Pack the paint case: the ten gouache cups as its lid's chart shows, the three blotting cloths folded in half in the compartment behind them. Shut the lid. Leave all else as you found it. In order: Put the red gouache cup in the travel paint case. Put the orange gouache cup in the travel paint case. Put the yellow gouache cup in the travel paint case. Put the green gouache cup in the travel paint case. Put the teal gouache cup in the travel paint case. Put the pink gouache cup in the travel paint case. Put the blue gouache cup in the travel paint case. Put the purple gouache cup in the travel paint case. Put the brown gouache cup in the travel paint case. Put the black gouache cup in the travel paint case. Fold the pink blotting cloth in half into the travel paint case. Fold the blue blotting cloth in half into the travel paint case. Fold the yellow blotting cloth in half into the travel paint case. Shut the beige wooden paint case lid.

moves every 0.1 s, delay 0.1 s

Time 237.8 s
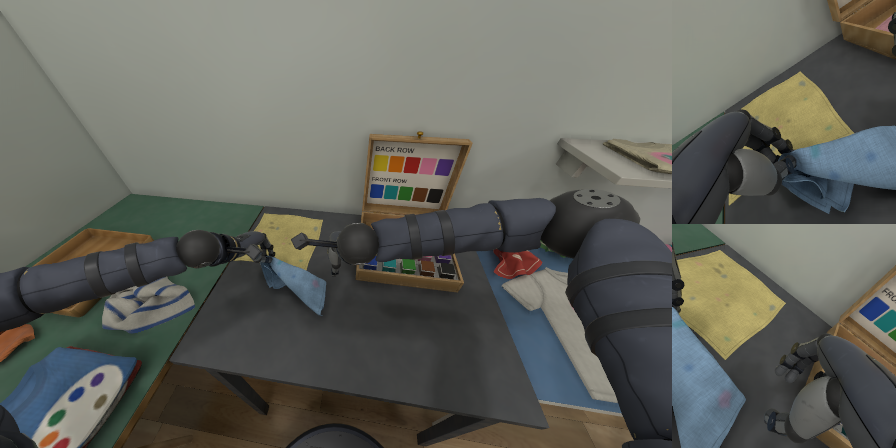C542 R496620344486599501499499600039t515520624i524574625m506574625r490540566l479539560e582552307 L448627352518598507480511403000t521448620i525438628m505460618r490457556l478458551e370568278 E505542

R486505497500503500500 L492502498
R486504498500503500500 L491502498
R486504498500502501500 L492501498
R488504498500502501500 L493501498
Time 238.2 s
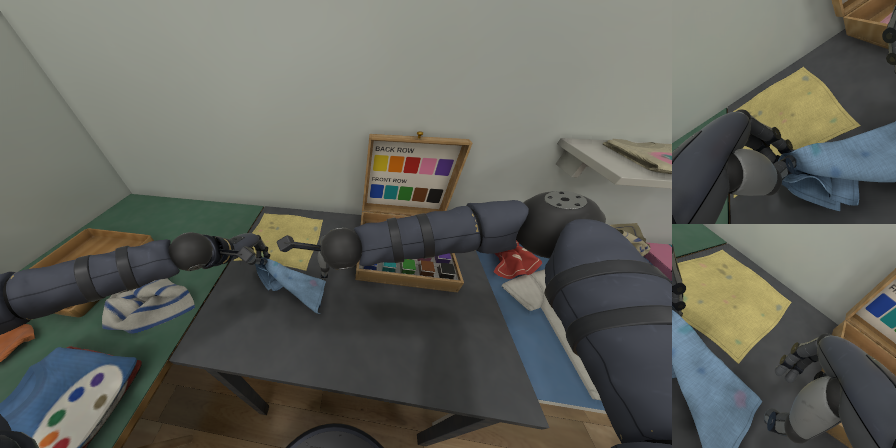C542 R489622343485599501504500600039t515520624i524574625m506574625r490540566l479539560e575554309 L445628351518598507480511403000t521448620i525438628m505460618r490457556l478458551e369568276 E505542

R491503499500502500500 L495501499
R494501499 L497501500
R497501499500501500500 L498501500
hold
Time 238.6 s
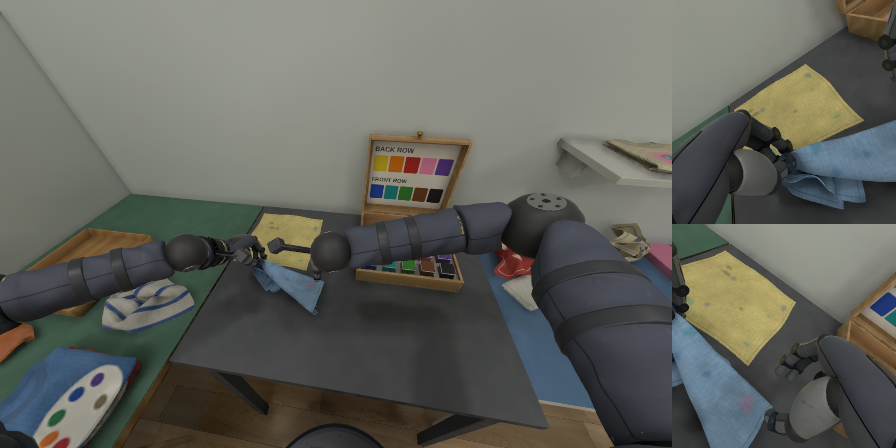C542 R486623342485599501506500600039t515520624i524574625m506574625r490540566l479539560e570555310 L443628351518598507480511403000t521448620i525438628m505460618r490457556l478458551e368567274 E505542

hold
hold
R500502500500501500500 L500499500499500499500
R499505501500502500500t500501500i500499500m500499500 L500499500499500498500
R498509501500504499500 L500500500499501496500
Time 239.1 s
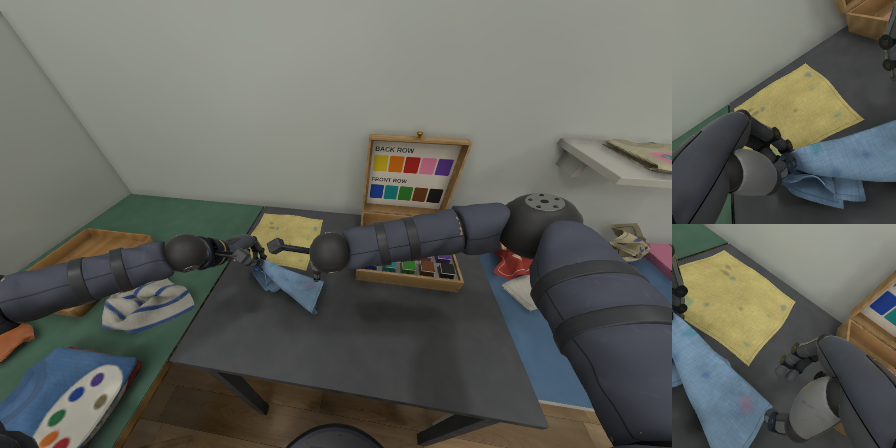C542 R486624342485599501508500600039t515520624i524574625m506574625r490540566l479539560e569556310 L443628351519598506480510403000t521448620i525438628m505460618r490457556l478458551e367567274 E505542

R496513501500505499500 L499501500499501495500
R495515501500506499500t501505499i500497499m500497499 L498501500499500494500
R496516502500507498500t500502500i500497500m500497500 L499500500499500493500
R497515502500507498500t501506499i499497499m500497499l500500499 L499499500499501493500
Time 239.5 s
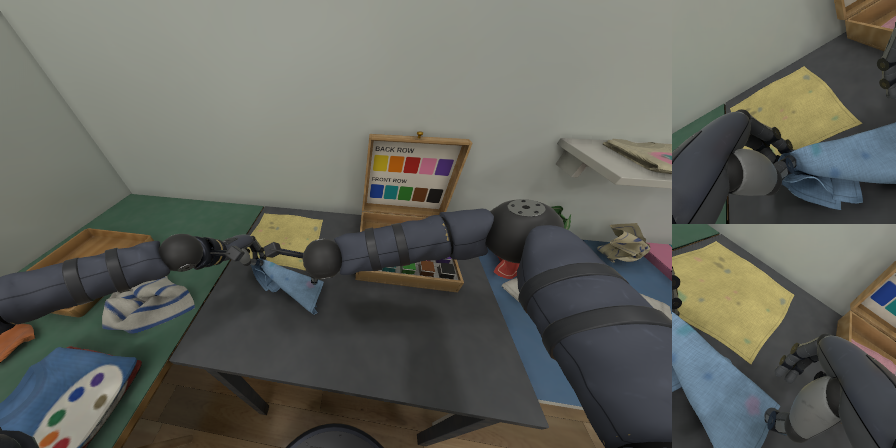C542 R484629343486599502514500599036t515522624i524572625m506573625r490540566l479539560e565559310 L443628351525597505480510403000t521448620i525438628m505460618r490457556l478458551e367566272 E505542

R496514502500506499500t500500501i500499500m500499500l501500500 L499500500499501494500
R497513501500504500500t500504500i500499500m500498500l500500499
R499511500500502500500t500498501i500501501m500500501l500500501 L500500500500500498500
R500508500
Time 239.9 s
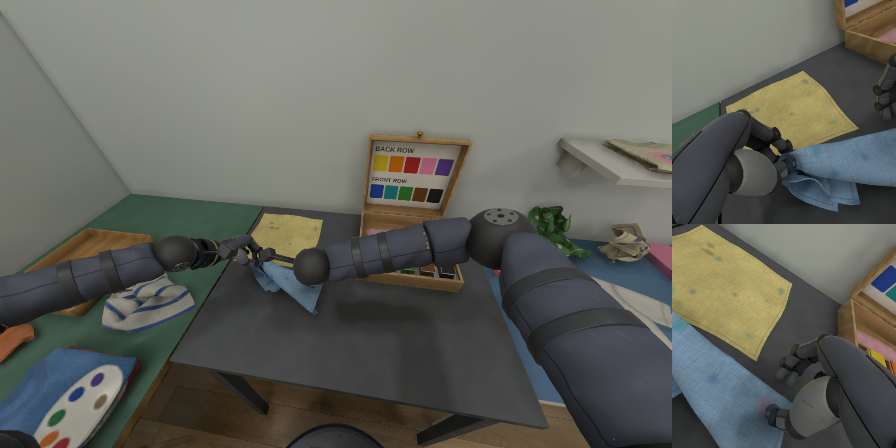C542 R483635344488599503523500597030t515525624i524570625m506570625r490540566l479539559e560563311 L443628351533594503480511403000t521448620i525438628m505460618r490457556l478458551e366566271 E505542

R500507500m500501500
R500507500
R500506500
R500504500
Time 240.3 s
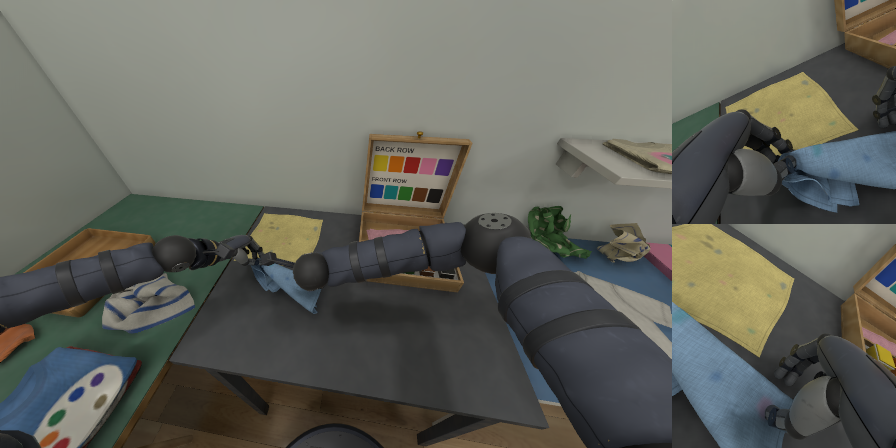C542 R483639344488599503523500597032t515524625i523571626m506570625r490540566l479539560e559565311 L442628351534594504480511403000t521448620i525438628m505460618r490457556l478458551e366566270 E505542

R500504499
Rt500499500
hold
hold
Rt500502500i500498500m500499500
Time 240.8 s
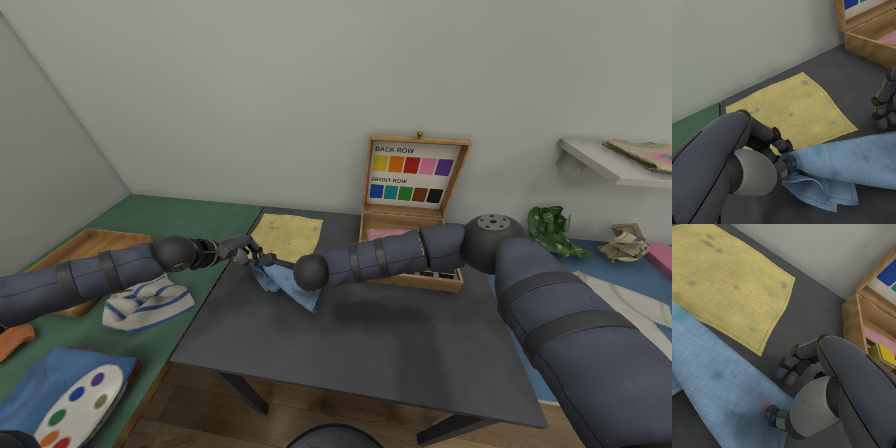C542 R483639344488599503523500597031t515524624i523571626m506570625r490540566l479539560e559566311 L442628351534594504480511403000t521448620i525438628m505460618r490457556l478458551e366566271 E505542

R500504498t501509498i500495499m500496499r500500499l500500498
R500504497t500502500i500498500m500499500r499500500l500500499
R500503497t501512497i500494498m500494498r500500498l500500498
R500503498t502520494i499490497m500490497r500500497l501500497
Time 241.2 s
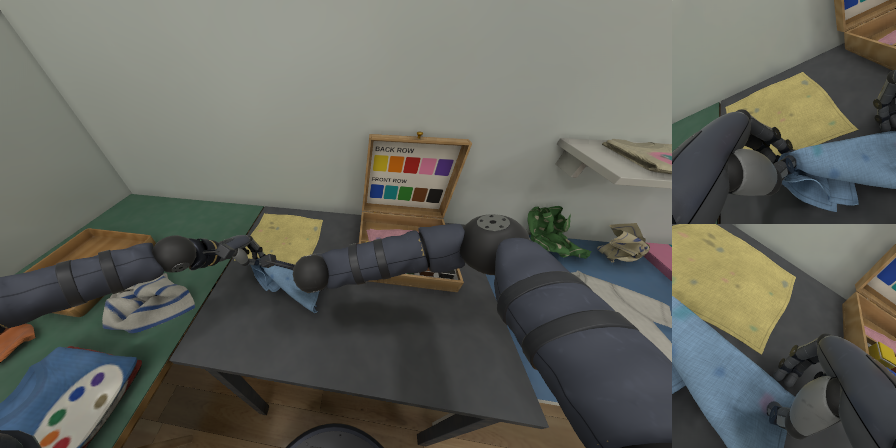C542 R482639343488599503523500597025t515528623i523567625m506568625r490540565l478539559e559566311 L443628351534594504480511403000t521448620i525438628m505460618r490457556l478458551e366566271 E505542

R500503498t502523492i499489497m499489496
Rt503525489i498488496m499488495r500500497l501501497
R500500498t502517492i499490497m499490496r500500497
R500500497i499489497l500501498
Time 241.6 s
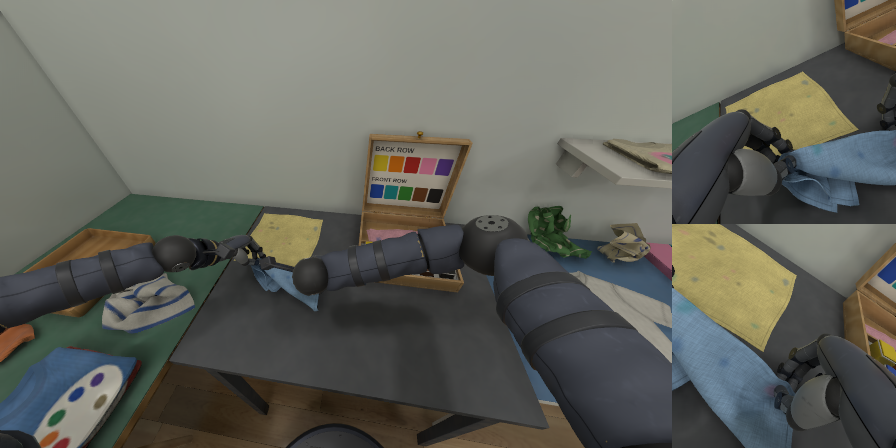C542 R482640342488599503523500597000t517546618i522559623m505557621r490540562l479540555e559566311 L443628351534594503480511403000t521448620i525438628m505460618r490457556l478458551e366566270 E505542

R499500497t502515493i499488497m500492498r500501497l500500498
R499500497t501516493i498487496m500492498l500500498
R499500496t501518492i497486495m500491497r500501497l500501498
Rt501519491i497485494m500490496
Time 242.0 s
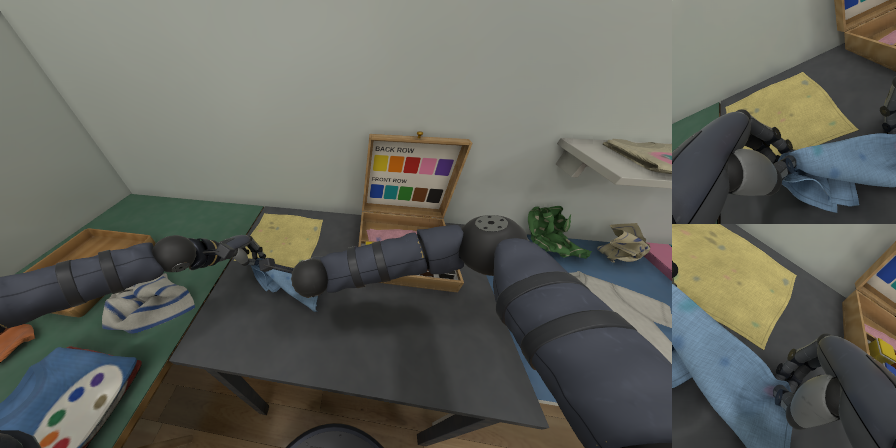C542 R482640341488599503523500597000t518547619i523558624m505554622r490541558l479540553e559566311 L442628351534594504480511403000t521448620i525438628m505460618r490457556l478458551e366566270 E505542

R499501498t502519490i497484494r500501498l500501499
Rt502520490i498483494m500489495l500501499
Rr499501499
Rt502521489i498483493m500489495r499502499
Rt501522488i496482493m499488494
R500501499
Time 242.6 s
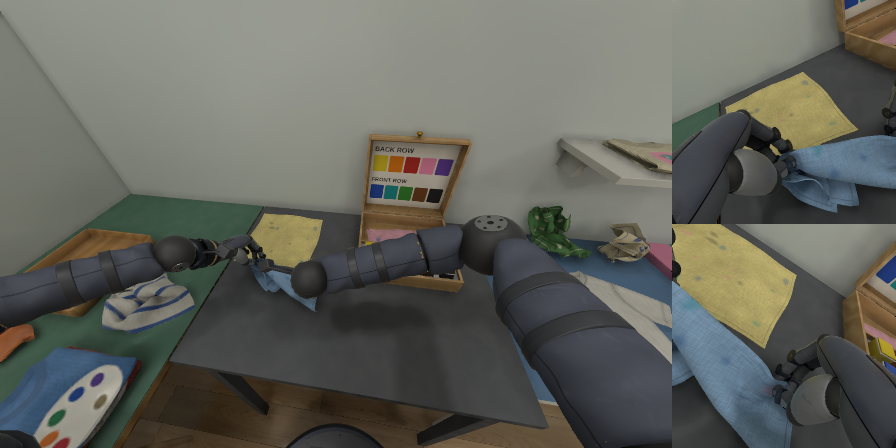C542 R482640341488599503523500597000t518547620i525558625m506554623r490542556l478542551e558566311 L442628351534594504480511403000t521448620i525438628m505460618r490457556l478458551e366566270 E505542

hold
hold
R501500499 L500499500
R501498500 L501498500
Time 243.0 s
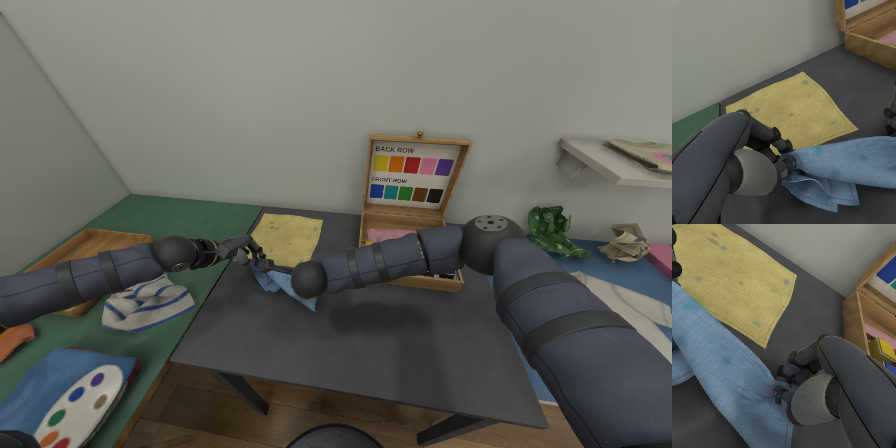C542 R482640340488599503523500597000t517547620i522558625m503552622r489543556l478542551e559566311 L443628351534594503480511403000t521448620i525438628m505460618r490457556l478458551e366566270 E505542

R501494501500499501500 L501497500
R501491501501499501500i498482492 L501496500
R501488501501499501500 L501495499500500501500
R500487501501498502500 L501495499
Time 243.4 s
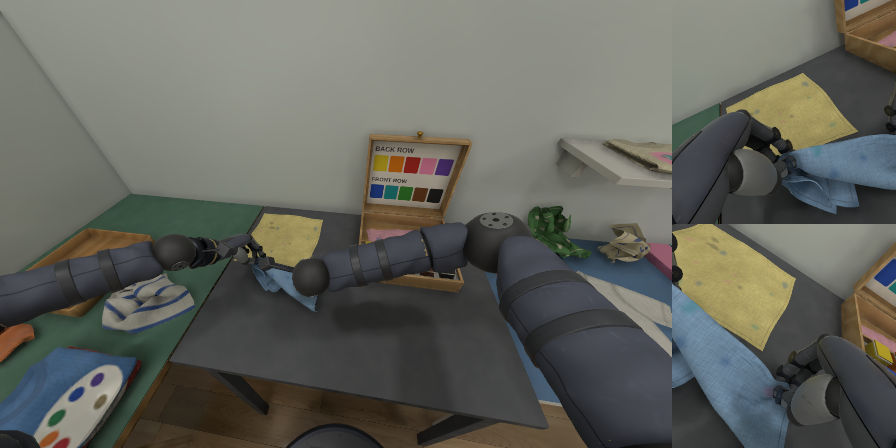C542 R482636341487599504522499598000t517547621i523558625m503551622r489543556l478542551e560564311 L443627351533594503480511403000t521448620i525438628m505460618r490457556l478458551e366565270 E505542

R501485501502497502500 L502493500500500502500
R503483502502497502500 L503490501500500502500
R504480502502497502500 L504486501500500502500
R505478502502497502500 L504484501500500503500
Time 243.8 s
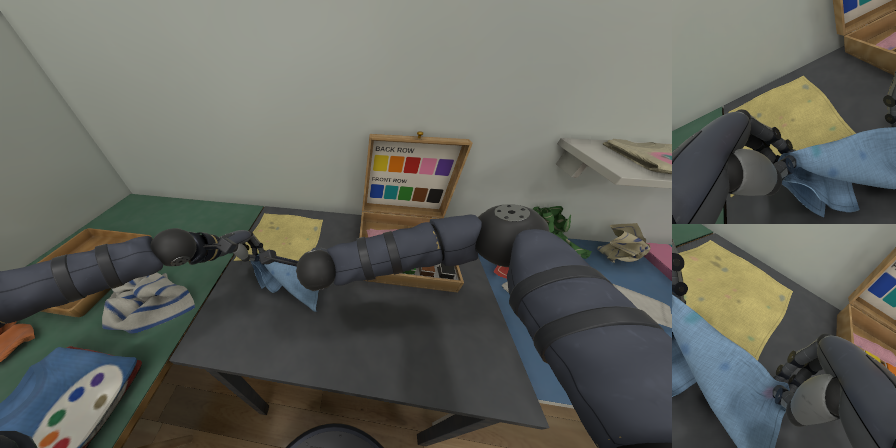C542 R483630341484599506518497598000t517547621i523558625m503551622r489543556l478542551e563561311 L444624351531595503480510403000t521448620i525438628m505460618r490457556l478458551e366565271 E505542

R505477503503497502500 L505483501500500503500
R505478503503496502500 L505484501500500503500
R506478503503496502500 L505484501500500503500
R507478503502497502500 L507484501500500503500
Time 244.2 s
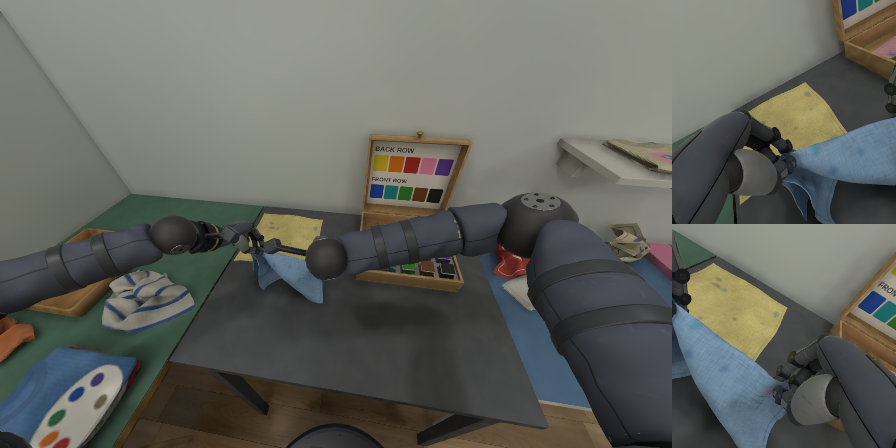C542 R485619343480598509512493599000t517547621i523558625m503551622r489543556l478542551e570554310 L446616352526596504480509403000t521448620i525438628m505460618r490457556l478458551e367564273 E505542

R509479504502498501500 L509483502e504495509
R512480505501498501500 L511483502500500501500e505494511
R514481505501499501500 L514484503
R516482505 L516485503501500501500
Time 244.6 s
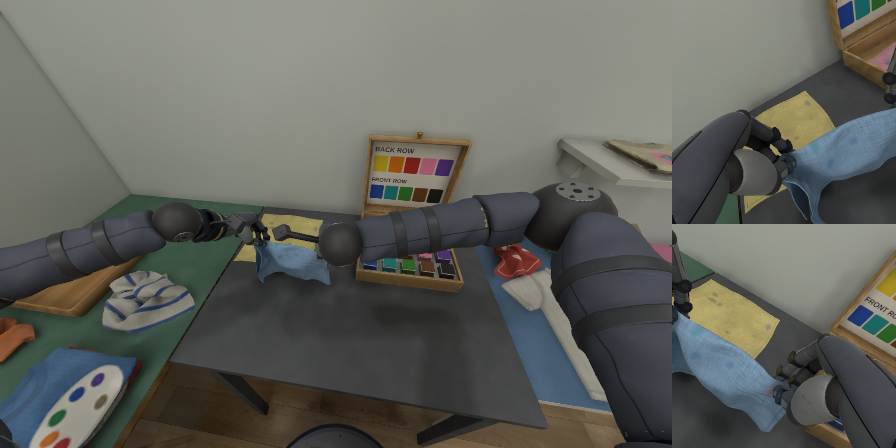C542 R489611345478597511510491599000t517547621i523558625m503551622r489543556l478542551e575550309 L449609352525597504480509403000t521448620i525438628m505460618r490457556l478458551e368562276 E505542

R517482506501500500500 L517485503
R517483506 L517485503
R517483506 L516485503
R515485506 L515486503
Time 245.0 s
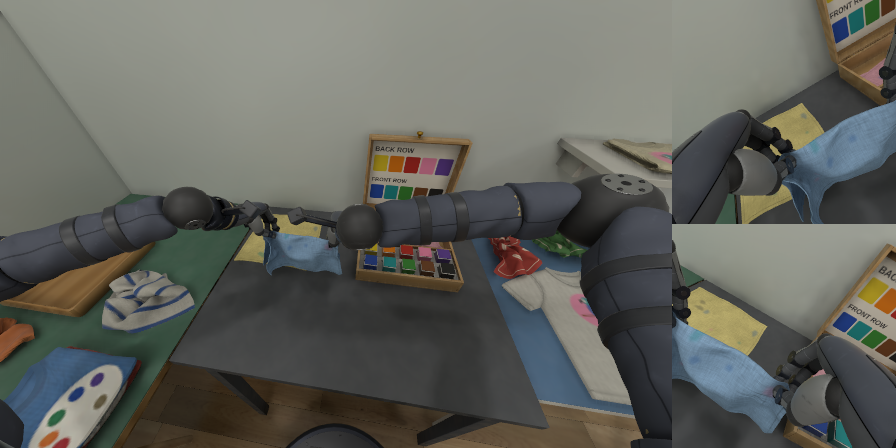C542 R496603347478597512510490599000t517547621i523558625m503551622r489543556l478542551e583545306 L456603354524597505479510403000t521448620i525438628m505460618r490457556l478458551e372562282 E505542

R511489504 L511490502501500499500
R507493503 L507494501
R503496501 L503497501
R501498500501500500500
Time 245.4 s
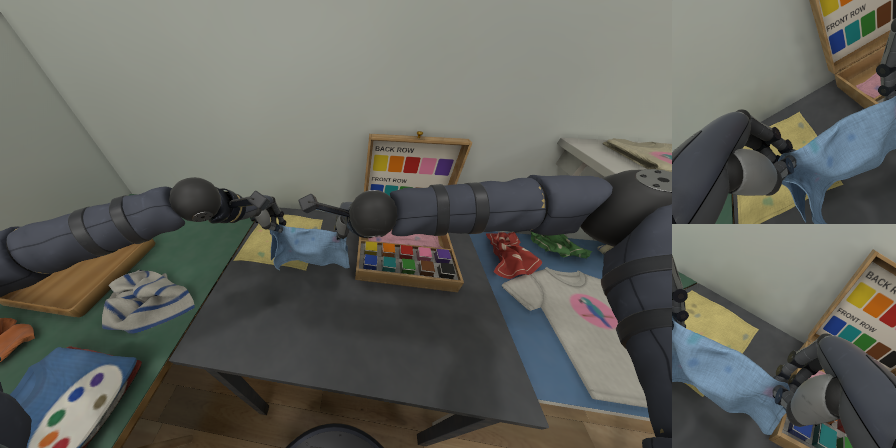C542 R500599349478597512510490599000t517547621i523558625m503551622r489543556l478542551e587543303 L461599355524597505479511403000t521448620i525438628m505460618r490457556l478458551e374561286 E505542

L500500500
hold
hold
hold
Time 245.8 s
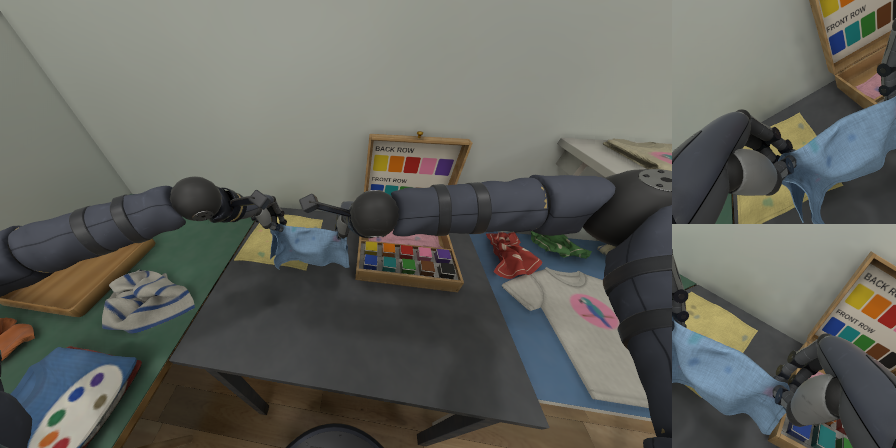C542 R501599349478597512510490599000t517547621i523558625m503551622r489543556l478542551e588543303 L461599355525597505480511403000t521448620i525438628m505460618r490457556l478458551e374561287 E505542

hold
hold
hold
hold
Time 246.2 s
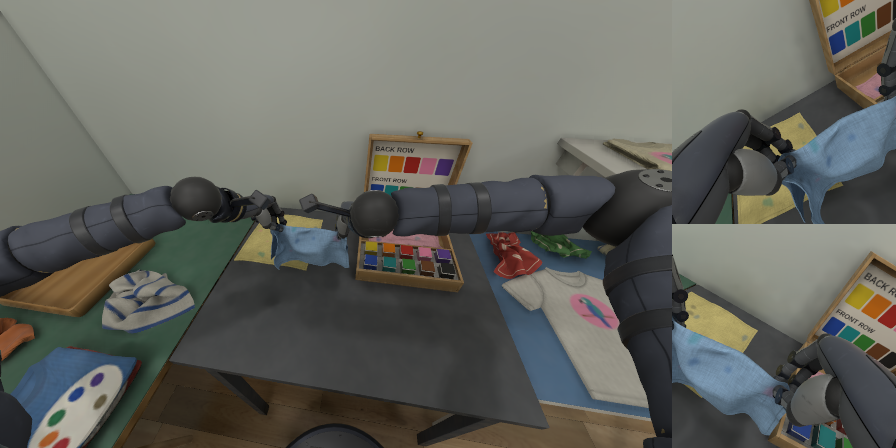C542 R501599349478597512510490599000t517547621i523558625m503551622r489543556l478542551e588543303 L461599355525597505480511403000t521448620i525438628m505460618r490457556l478458551e374561287 E505542

hold
hold
R503500501 L503499501
R508499503 L507499503
R515497506501500499500 L514497506501501500500
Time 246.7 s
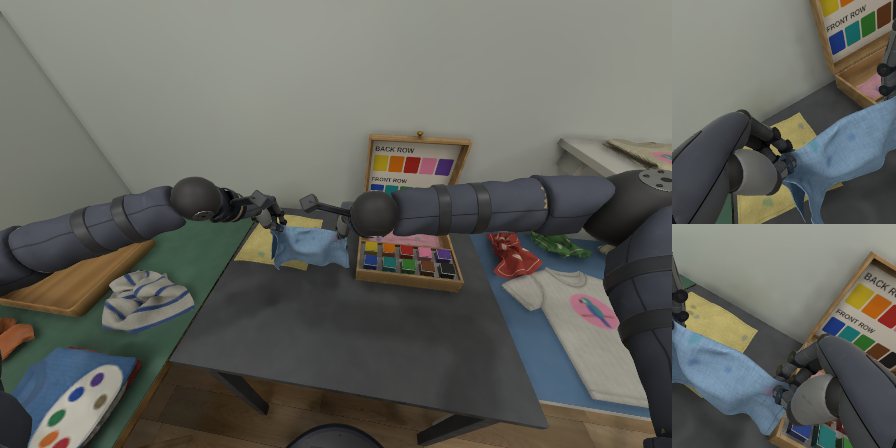C542 R502599349478597512510490599000t517547621i523558625m503551622r489543556l478542551e589543303 L462599355525597505480511403000t521448620i525438628m505460618r490457556l478458551e375561288 E505542

R521496508502499499500 L521496509502502500500
R526495511502499500500 L526495511503503500500
R529495512503499500500e523496486 L529494512503503500500
R530495512503499499500 L530494512503503500500
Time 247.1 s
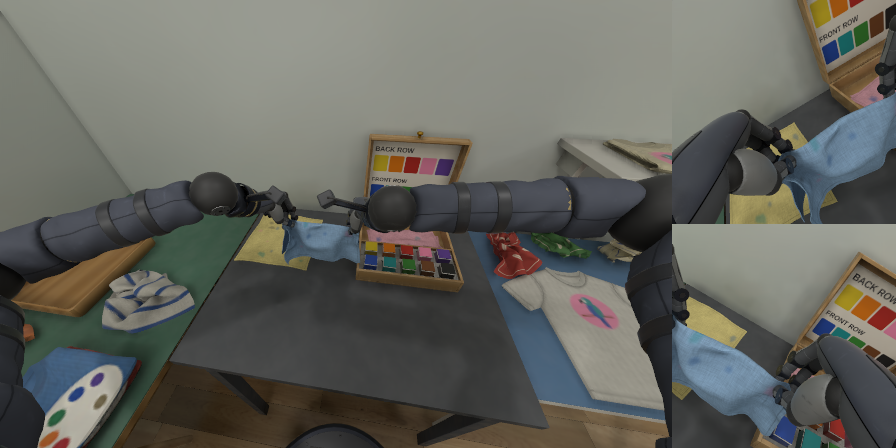C542 R509597353479597514509487599000t517547621i523558625m503551622r489543556l478542551e595542299 L469597358525597507477513404000t521448620i525438628m505460618r490457556l478458551e380562294 E505542

R530494512503499499500 L530495512503503500500
R531495513 L530495512503503500500e522499520
R531495513502500500500 L530494513503503499500e523498519
R531495513503499499500 L530495513503502499500e524500518
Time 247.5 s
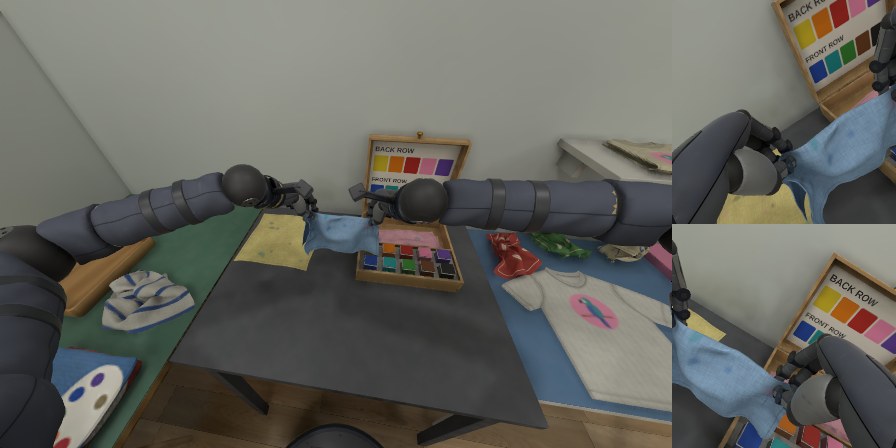C542 R524595359480596518507483598000t517547621i523558625m503551622r489543556l478542551e607542291 L484595365525596510472517406000t521448620i525438628m505460618r490457556l478458551e392562305 E505542

R530495513504499499500 L529496513503502499500e525501517
R529496513504500500500 L529496513503503499500e523499515
R529497514503500500500 L529497514504503499500
R529499515503500499500 L529498515504503499500
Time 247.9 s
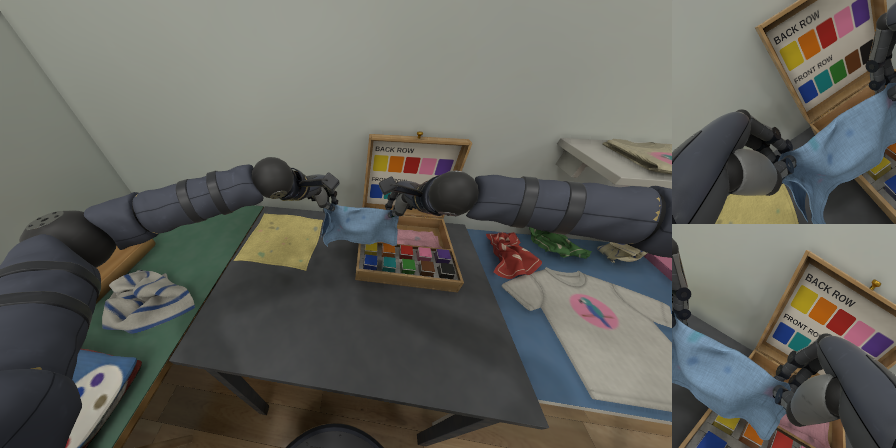C542 R536593364480595522507479597000t517547621i523558625m503551622r489543556l478542551e612542286 L495593370527596513469521407000t521448620i525438628m505460618r490457556l478458551e400562310 E505542

R529499516504500499500 L528499516504503499500
R529500516504500500500 L528500516504503498500
R529500516504500500500 L528500516504503498500
R529500516505500500500 L529500516504503498500
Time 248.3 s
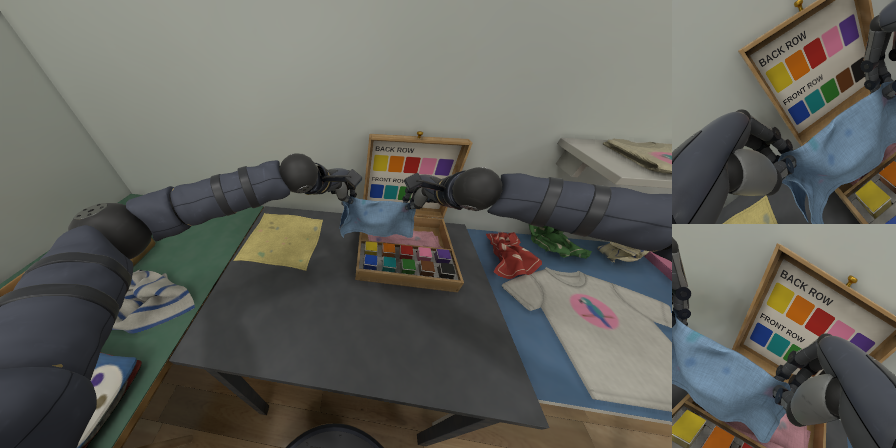C542 R548593371481594527506474596000t517547621i523558625m503551622r489543556l478542551e617544281 L508593377529594517465526410000t521448620i525438628m505460618r490457556l478458551e411563316 E505542

R528500516505500500500 L528499516505503498500
R529500516504500500500 L528500516505503498500
R528500516504500500500 L528500516504503498500e525499506
R526501516505500500500 L526501517504502498500
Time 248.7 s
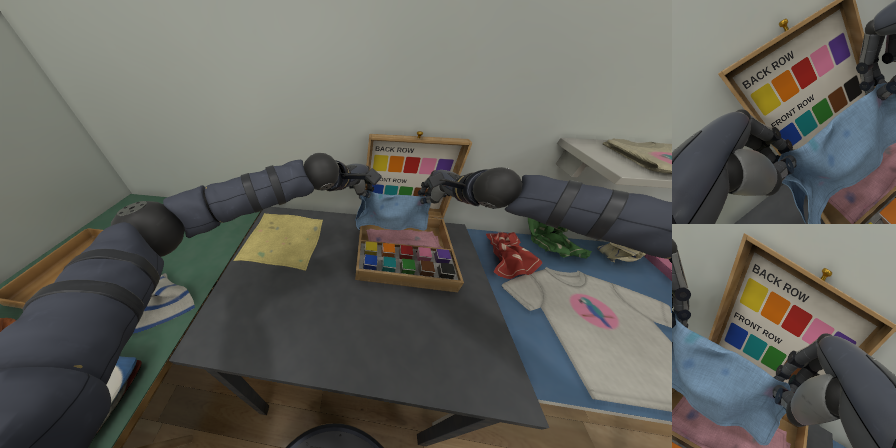C542 R561593378481593533506468594000t517547621i523558625m503551622r489543556l478542551e620546277 L520593384532592521462533414000t521448620i525438628m505460618r490457556l478458551e422565319 E505542

R523502517506500499500 L523501518505502498500
R520503518506500499500 L519504518505502498500
R516504518505500500500 L515504518506502497500
R513505518505500500500 L512505518506502497500
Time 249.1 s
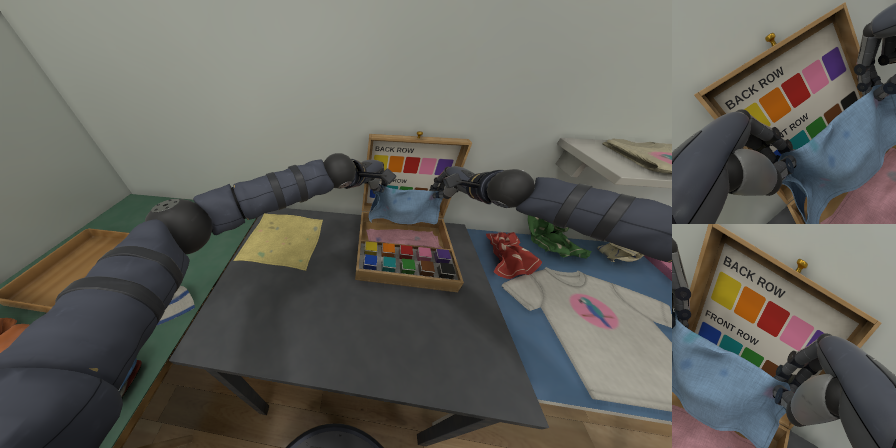C542 R571594386482590540505460592000t517547621i523558625m503551622r489543556l478542551e621549276 L531593392535590525460539417000t521448620i525438628m505460618r490457556l478458551e433566321 E505542

R511505517506501500500 L510506517505502497500
R510506516506501500500 L509506516505502497500
R509508515505500499500 L508508515505502498500
R506511512504500499500 L506511512504501498500
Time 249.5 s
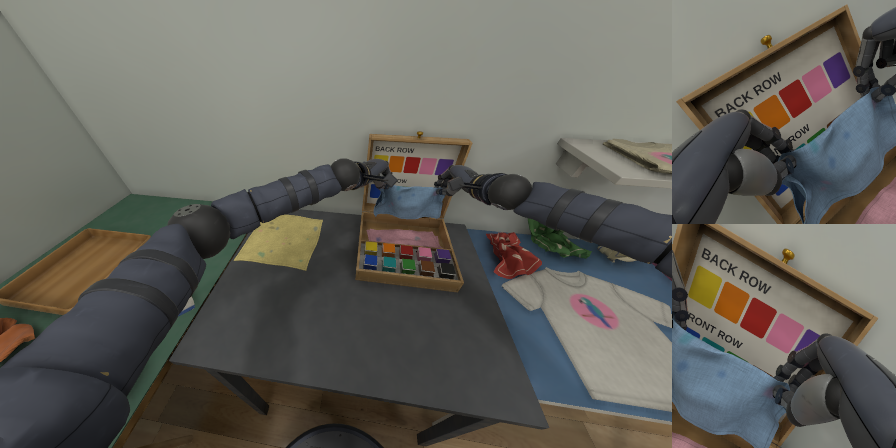C542 R577596394482586547506453588000t517547621i523558625m503551622r489543556l478542551e620553278 L536596400540586531459547422000t521448620i525438628m505460618r490457556l478458551e440568321 E505542

R503513508504500500500 L504513508503501498500
R502513504 L502513505
R501512502502500500500 L501512502502500499500
R500511501502500500500 L500512501
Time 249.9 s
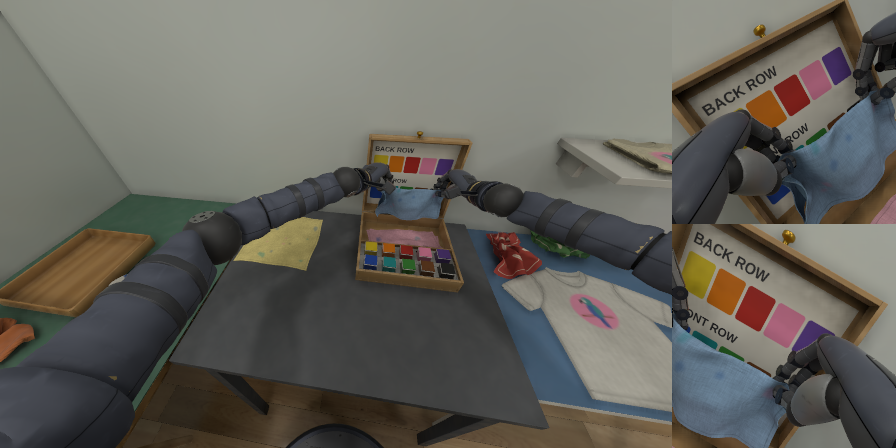C542 R579601398482584551505449586000t517547621i523558625m503551622r489543556l478542551e618559280 L538601404542584534459551425000t521448620i525438628m505460618r490457556l478458551e444572320 E505542

R500510501 L500510501501500499500
R500506501501500500500 L500507501
R500504501 L499504501
hold
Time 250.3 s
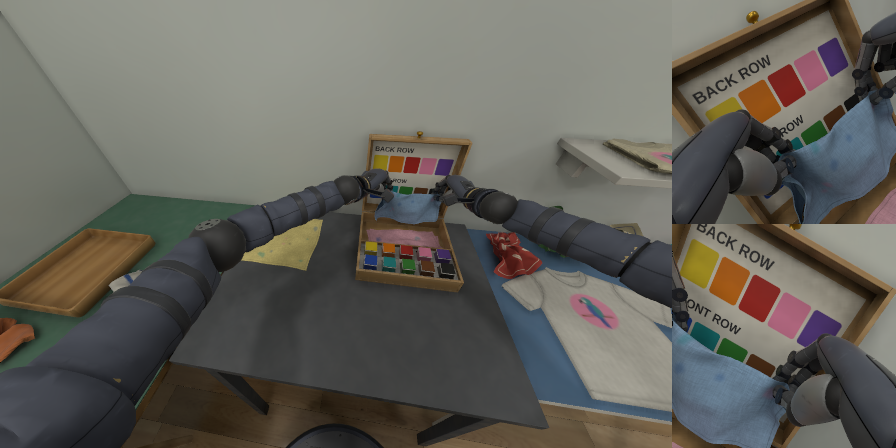C542 R579606398482583553505447585000t517547621i523558625m503551622r489543556l478542551e618563280 L539605404543583535459553425000t521448620i525438628m505460618r490457556l478458551e445575319 E505542

hold
hold
hold
hold
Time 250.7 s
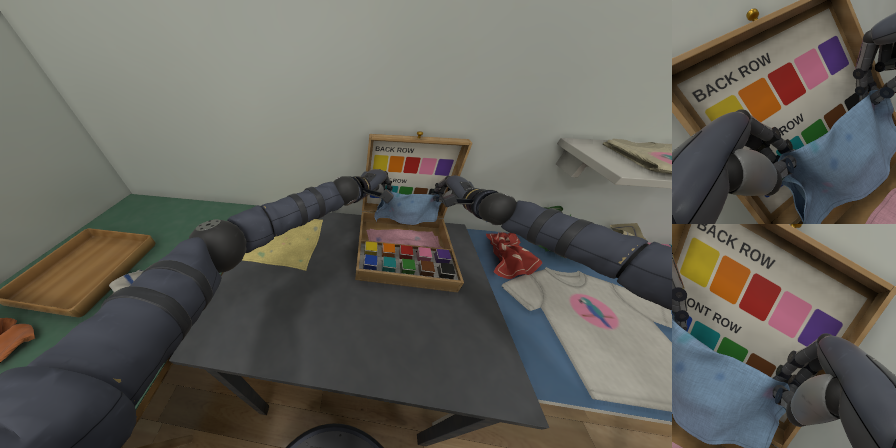C542 R579606399482583553505447585000t517547621i523558625m503551622r489543556l478542551e618564280 L538606404543583535459553425000t521448620i525438628m505460618r490457556l478458551e445576319 E505542

hold
hold
hold
R500500500
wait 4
R500502499 L500501500
R500503499 L500503499
R500506500499500500500e499507500 L501506499
R500508500e499509499 L500509499499500501500
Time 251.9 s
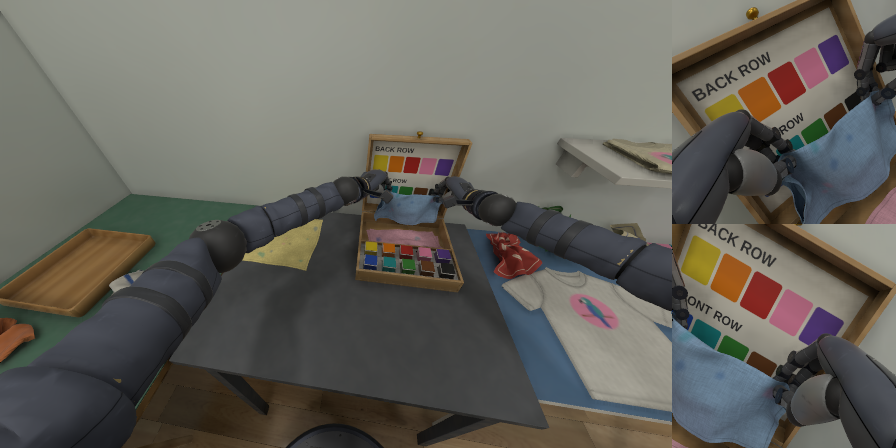C542 R579607398482583553505447585000t517547621i523558625m503551622r489543556l478542551e618565280 L538607404543583535459553426000t521448620i525438628m505460618r490457556l478458551e445576319 E505542

R499510499499500500500e498510501 L500511499
R499511499498500500500e498506501 L500510499499500501500
R500510499498500500500e498504502 L500510499498500501500
R500510498498500500500 L500510498498500501500
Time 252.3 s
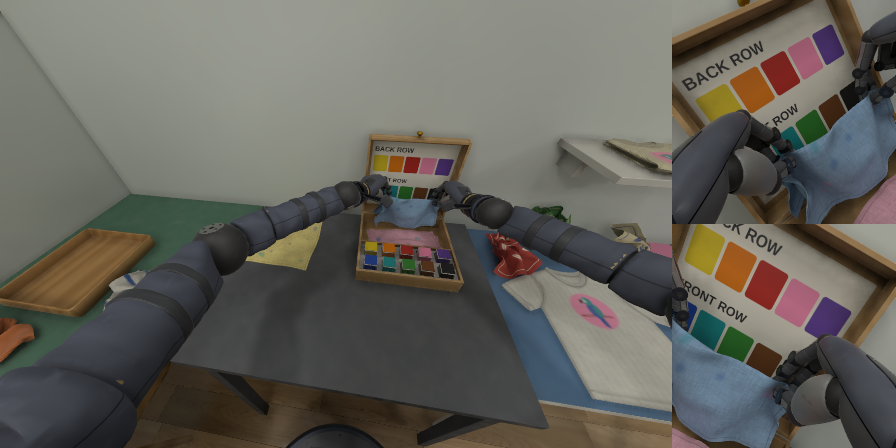C542 R579611398482584551505449586000t517547621i523558625m503551622r489543556l478542551e617568280 L538611404542584534459551425000t521448620i525438628m505460618r490457556l478458551e446577319 E505542

R499510497497500500500 L500510497497500501500
R499510496496500500500 L500510496497500501500
R500508496496500500500 L499509496497500502500e501497501
R500509495496500501500 L499509495496500502500e500495501
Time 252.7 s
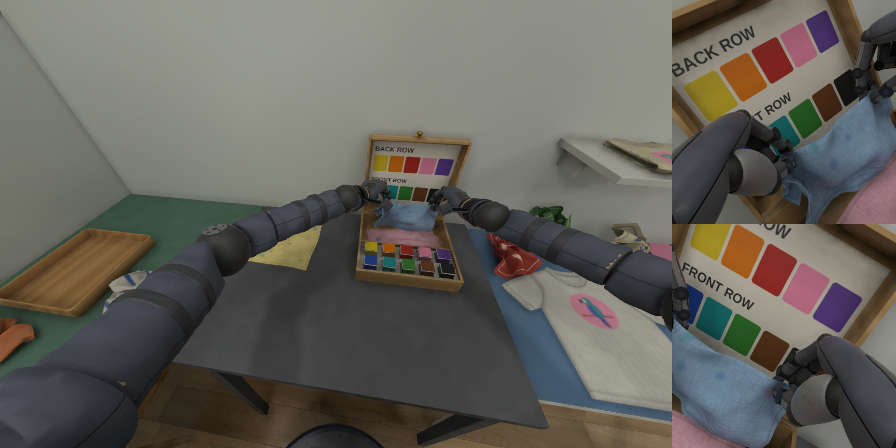C542 R579615397482586547505453588000t517547621i523558625m503551622r489543556l478542551e617568281 L538615403541586531458548423000t521448620i525438628m505460618r490457556l478458551e447578319 E505542

R499508495496500501500 L499508495496500502500
R499508494495500500500 L499509494496500503500
R499507493495500500500 L500507493495500503500
R499507493494500500500 L499506492495500503500
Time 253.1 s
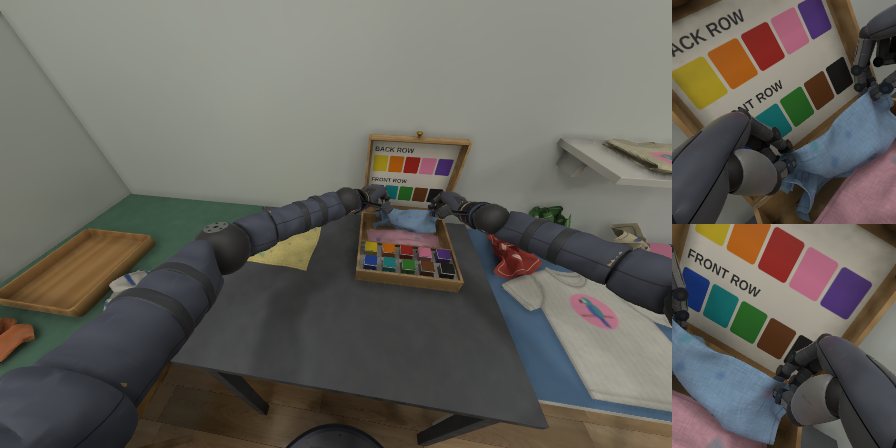C542 R578619395482589541505459591000t517547621i523558625m503551622r489543556l478542551e617566281 L538619401538589526457541420000t521448620i525438628m505460618r490457556l478458551e447577319 E505542

R499507492494500500500 L499506492495500503500
R498506492494500500500 L499506492495500503500
R498506492494500500500 L499506492495501502500
R499506493495500501500 L499507492495500502500
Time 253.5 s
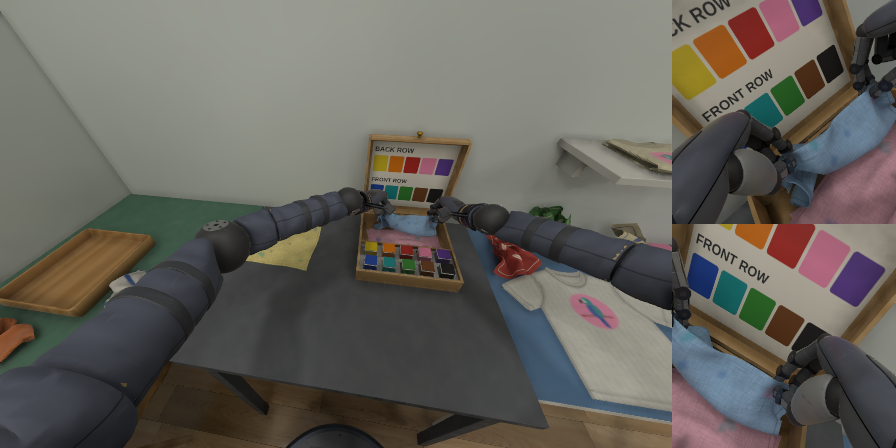C542 R578623391481592533506467594000t517547620i523558625m503551622r489543556l478542551e617563281 L537622397534592519455533417000t521448620i525438628m505460618r490457556l478458551e447576319 E505542

R499506493495500501500 L499507493495500503500
R499506492494500500500 L500506492495500503500
R498507492494500500500 L499506493495500503500
R498507493494500500500 L498507493495500503500
